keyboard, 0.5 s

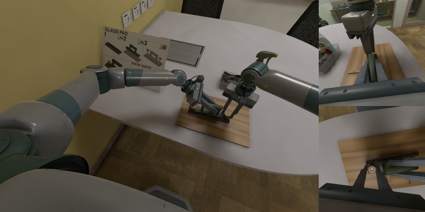R 346 609 410, 0 100 0, -79 0 61, 33. L 280 592 431, 78 57 -25, -30 0 -95, 24. Base. Head 22 53. Camera 661, 0 80 60, 100 0 0

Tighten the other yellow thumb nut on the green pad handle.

R> q43 L> x24
